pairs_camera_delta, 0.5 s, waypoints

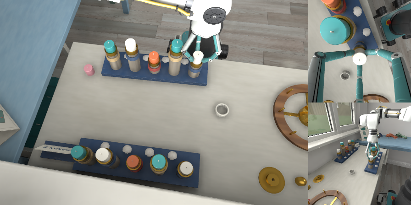R 151 -159 764, 3 39 92, 89 -42 15, 30, tips 0 -21 198, 18 11 198, -19 11 199. Base. Camera 779, -3 -38 -92

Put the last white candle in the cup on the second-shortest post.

position x=+1 y=+2 z=+6 grip=-15 thumb thumb_x=+0 thumb_y=+19 thumb_z=-6 index index_x=-24 index_y=-16 index_z=-10 middle middle_x=+25 middle_y=-18 middle_z=-12 | base forward=+0 left=+0 turn_left=+0.0
